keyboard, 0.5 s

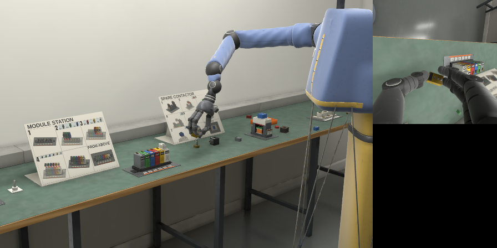R 64 705 2522, -35 88 -34, -71 -48 -52, 23, tips 0 -24 176, 15 16 176, -15 27 178. Base. Camera 853, 0 25 97, 100 -1 0

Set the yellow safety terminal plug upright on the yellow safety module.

> a49 r13 s29 k7 e18 j5 x15 thumb 0 0 1 index 0 2 1 middle 0 2 1
